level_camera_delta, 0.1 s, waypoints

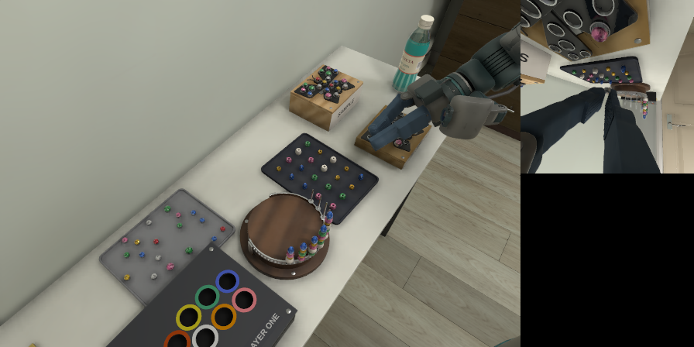R 219 486 470, -82 50 -27, 23 -15 -96, 6. Base. Camera 565, 0 78 63, 100 0 0

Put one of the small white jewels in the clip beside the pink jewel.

R551503523500475500498 B500499500
